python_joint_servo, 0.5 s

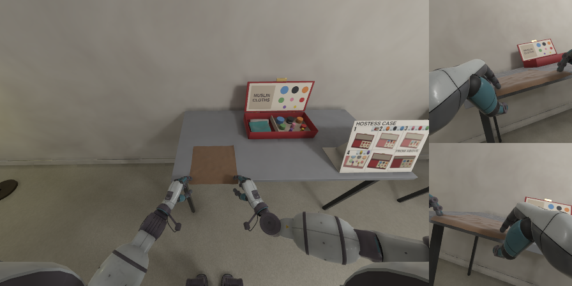R joints 32 56 -83 115 -70 -50 137, 481 -115 0, 57 45 -68, 76 0 65, 26, tips 21 27 154, 22 92 154, 9 54 92. L joints -15 25 -14 115 -9 -4 45, 476 135 -3, 57 -44 -69, -77 -1 -63, 27, tips 21 -27 153, 22 -93 154, 9 -54 93. Torso joints 553. Base. Head 0 48. Camera 128 0 732, 67 0 -74, 0 -100 0
right.servo_j([0.559, 0.982, -1.452, 1.999, -1.225, -0.870, 2.396])
right.gripper.move(0.026)
right.move_thumb(0.021, 0.027, 0.154)
right.move_index(0.022, 0.092, 0.154)
right.move_middle(0.009, 0.054, 0.092)
left.servo_j([-0.265, 0.432, -0.240, 2.007, -0.159, -0.062, 0.793])
left.gripper.move(0.027)
left.move_thumb(0.021, -0.027, 0.153)
left.move_index(0.022, -0.093, 0.154)
left.move_middle(0.009, -0.054, 0.093)
torso.move(0.553)
base.move(0.000, 0.000, 0.000)
head.move(0.000, 0.837)

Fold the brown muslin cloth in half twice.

right.servo_j([0.531, 0.907, -1.461, 1.827, -1.611, -1.022, 2.598])
right.gripper.move(0.019)
right.move_thumb(0.021, 0.030, 0.152)
right.move_index(0.022, 0.088, 0.155)
right.move_middle(0.009, 0.054, 0.094)
left.servo_j([-0.254, 0.291, -0.163, 1.837, -0.228, 0.330, 0.689])
left.gripper.move(0.019)
left.move_thumb(0.021, -0.032, 0.153)
left.move_index(0.022, -0.087, 0.154)
left.move_middle(0.009, -0.054, 0.094)
head.move(0.002, 0.836)
